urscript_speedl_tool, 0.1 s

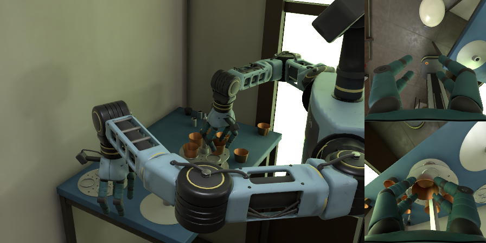R 115 680 1205, -6 99 13, -90 0 -44, 32, tips 19 -24 130, 19 24 130, -19 23 130, -19 -24 130. L -151 623 822, 0 100 0, 19 0 98, 49, tips 19 33 131, 19 -32 131, -19 -32 131, -19 32 131. Base. Camera 825, 0 45 89, 100 0 0

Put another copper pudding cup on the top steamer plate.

speedl(in_tool([0.012, 0.006, 0.064, 0.01, -0.01, -0.04]), a=5) # right
rq_move(216) # right
set_thumb([0.000, 0.000, 0.000]) # right
set_index([0.000, 0.000, 0.000]) # right
set_middle([0.000, 0.000, 0.000]) # right
set_ring([0.000, 0.000, 0.000]) # right
speedl(in_tool([0.000, 0.000, 0.000, 0.00, 0.00, 0.00]), a=5) # left
rq_move(144) # left
set_thumb([0.000, 0.000, 0.000]) # left
set_index([0.000, 0.000, 0.000]) # left
set_middle([0.000, 0.000, 0.000]) # left
set_ring([0.000, 0.000, 0.000]) # left
set_base([0.000, 0.000, 0.00])
